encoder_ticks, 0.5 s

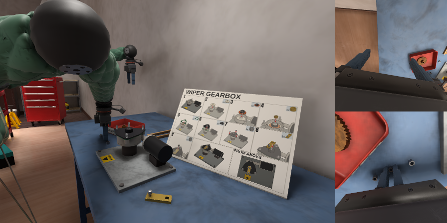R joints 106 40 -114 127 -88 72 -94, 588 -94 875, 0 0 -100, -3 -100 0, 12. L joints 106 48 -91 95 102 -100 49, 809 276 1123, 0 0 -100, 0 -100 0, 110. Torso joints 585. Camera 518 -903 1183, 44 87 -22, 90 -44 3
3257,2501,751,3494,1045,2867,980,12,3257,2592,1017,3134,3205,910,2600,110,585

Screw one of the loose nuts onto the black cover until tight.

3287,2526,779,3492,1088,2902,897,7,3257,2592,1017,3134,3205,910,2601,110,585
